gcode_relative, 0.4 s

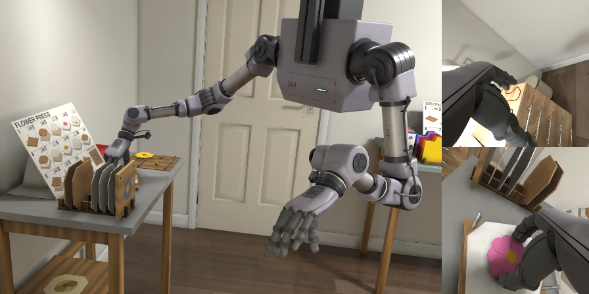R 440 -585 42, 0 -1 -100, 87 50 0, 65, tips 15 9 124, 24 88 126, 5 91 125, -12 42 58, -28 40 52. L 419 325 180, 23 18 -96, -97 9 -22, 96, tips 15 12 123, 26 -105 124, 5 -106 125, -16 -106 122, -40 -102 103. Base. Camera 1008 841 606, -57 -77 -28, -81 58 6

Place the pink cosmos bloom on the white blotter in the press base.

T1 G91 G1 X-0.3 Y0.1 Z-1.9 A0.0 B0.0 C0.2 S50.5
T1 M100 (thumb) 0.2 -5.7 0.2
T1 M100 (index) -0.4 1.7 0.0
T1 M100 (middle) 0.0 2.6 0.3
T1 M100 (ring) -0.2 0.3 2.7
T1 M100 (little) -0.2 -1.1 3.6
